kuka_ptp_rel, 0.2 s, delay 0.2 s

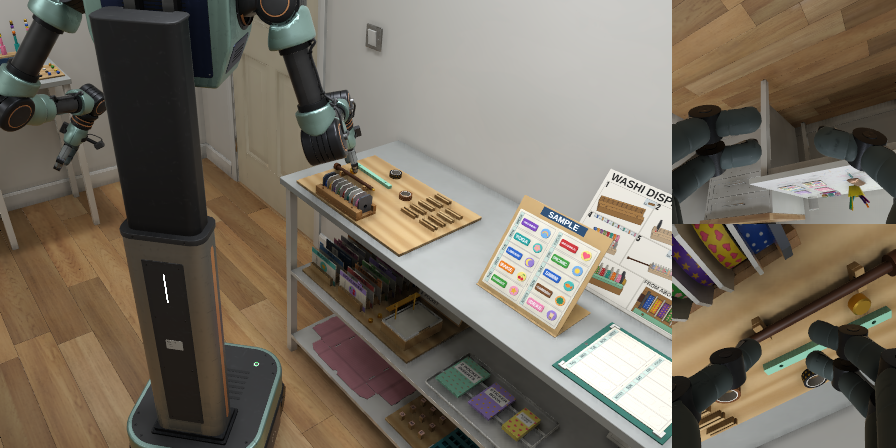R joints -13 20 104 7 -74 -14, 418 -377 109, 30 -19 -93, 90 38 21, 31, tips 0 -24 146, 12 25 147, -12 23 147. L joints -30 31 109 0 -97 26, 207 477 106, -23 49 -84, -95 -28 9, 32, tips 0 27 130, 12 -22 130, -12 -21 131. Torso joints 905. Base. Camera -1207 -550 943, 83 11 -55, 16 -99 4

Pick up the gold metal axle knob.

R: PTP_REL {A1 2.39, A2 -3.05, A3 -2.38, A4 -5.47, A5 0.09, A6 16.34}
R: GRIP(30.7)
L: GRIP(24.8)
L: SET_thumb({thumb_x 0.0, thumb_y -2.3, thumb_z -0.2})
L: SET_index({index_x 0.0, index_y 1.5, index_z 1.0})
L: SET_middle({middle_x 0.0, middle_y 0.8, middle_z -0.1})
